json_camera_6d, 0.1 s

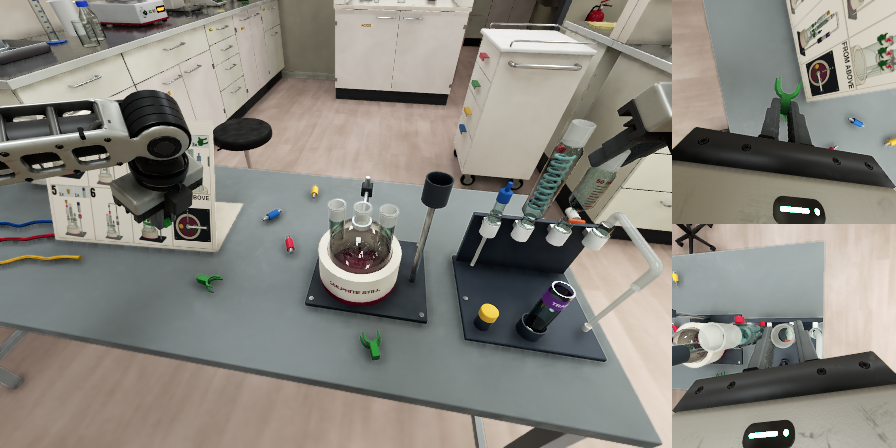R 401 -97 433, -2 30 95, 100 -1 3, 27. L -293 -10 505, -41 49 77, 51 -58 64, 12. Base. Head 8 42. Camera 514, 0 -74 -67
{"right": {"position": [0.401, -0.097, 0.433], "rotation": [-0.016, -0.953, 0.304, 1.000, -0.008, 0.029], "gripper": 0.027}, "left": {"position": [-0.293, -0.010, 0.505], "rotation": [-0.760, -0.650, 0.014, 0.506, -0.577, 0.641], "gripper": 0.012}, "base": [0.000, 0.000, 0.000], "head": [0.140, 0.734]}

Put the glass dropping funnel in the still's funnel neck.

{"right": {"position": [0.401, -0.100, 0.430], "rotation": [-0.014, -0.953, 0.304, 0.999, -0.005, 0.032], "gripper": 0.000}, "left": {"position": [-0.292, -0.010, 0.504], "rotation": [-0.756, -0.654, 0.019, 0.513, -0.574, 0.638], "gripper": 0.000}, "base": [0.000, 0.000, 0.000], "head": [0.138, 0.733]}
